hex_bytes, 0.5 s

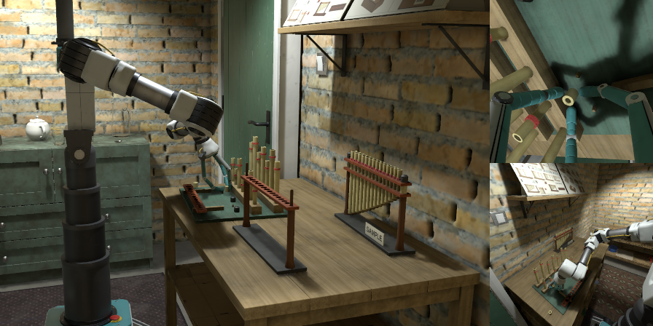R -68 502 1985, 41 90 14, -70 22 68, 26, tips 0 -19 200, 17 9 199, -17 10 199. Base. Camera 1333, 0 20 98, 100 -1 0

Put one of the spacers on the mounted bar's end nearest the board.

800800800800800800FE680085C8007B67D77FC84B7DA7FE800800800
